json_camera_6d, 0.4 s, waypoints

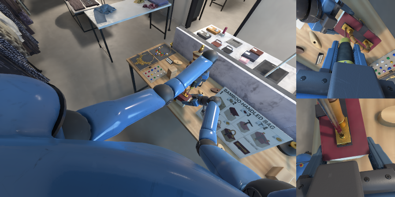R 319 5 895, -49 -7 87, 72 -60 35, 83. L 309 -97 741, 0 50 87, -94 -30 17, 31. Base. Head 18 60. Camera 1719, 0 -50 -87
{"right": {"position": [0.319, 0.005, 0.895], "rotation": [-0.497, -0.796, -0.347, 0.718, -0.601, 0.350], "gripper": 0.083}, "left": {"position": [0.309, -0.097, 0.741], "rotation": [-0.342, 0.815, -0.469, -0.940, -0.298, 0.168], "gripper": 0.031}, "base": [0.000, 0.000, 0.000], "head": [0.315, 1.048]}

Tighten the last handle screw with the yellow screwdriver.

{"right": {"position": [0.319, 0.004, 0.895], "rotation": [-0.498, -0.796, -0.344, 0.718, -0.601, 0.351], "gripper": 0.078}, "left": {"position": [0.309, -0.100, 0.737], "rotation": [-0.229, 0.844, -0.485, -0.973, -0.200, 0.112], "gripper": 0.000}, "base": [0.000, 0.000, 0.000], "head": [0.313, 1.047]}
